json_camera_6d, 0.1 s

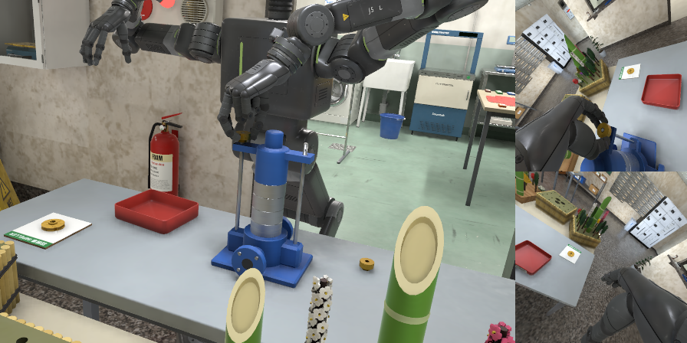R -384 -295 1219, -7 95 31, -50 24 -83, 96, tips 15 -12 123, 21 106 124, 4 106 125, -13 107 122, -28 104 102. L -26 -71 849, -7 94 32, 93 -5 36, 19, tips 13 -30 124, 24 -63 125, 6 -63 124, -10 -41 57, -22 -42 52. Base. Camera 455, 7 -95 -31
{"right": {"position": [-0.384, -0.295, 1.219], "rotation": [0.862, 0.219, -0.458, -0.502, 0.237, -0.832], "gripper": 0.096, "thumb": [0.015, -0.012, 0.123], "index": [0.021, 0.106, 0.124], "middle": [0.004, 0.106, 0.125], "ring": [-0.013, 0.107, 0.122], "little": [-0.028, 0.104, 0.102]}, "left": {"position": [-0.026, -0.071, 0.849], "rotation": [-0.351, -0.326, 0.878, 0.933, -0.047, 0.356], "gripper": 0.019, "thumb": [0.013, -0.030, 0.124], "index": [0.024, -0.063, 0.125], "middle": [0.006, -0.063, 0.124], "ring": [-0.010, -0.041, 0.057], "little": [-0.022, -0.042, 0.052]}, "base": [0.000, 0.000, 0.000]}

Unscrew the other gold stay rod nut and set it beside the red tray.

{"right": {"position": [-0.385, -0.295, 1.219], "rotation": [0.862, 0.218, -0.458, -0.502, 0.237, -0.832], "gripper": 0.096, "thumb": [0.015, -0.012, 0.123], "index": [0.021, 0.106, 0.124], "middle": [0.004, 0.106, 0.125], "ring": [-0.013, 0.107, 0.122], "little": [-0.028, 0.104, 0.102]}, "left": {"position": [-0.026, -0.071, 0.849], "rotation": [-0.619, -0.286, 0.731, 0.782, -0.141, 0.607], "gripper": 0.004, "thumb": [0.019, -0.049, 0.118], "index": [0.022, -0.052, 0.122], "middle": [0.006, -0.055, 0.121], "ring": [-0.010, -0.042, 0.056], "little": [-0.021, -0.042, 0.052]}, "base": [0.000, 0.000, 0.000]}
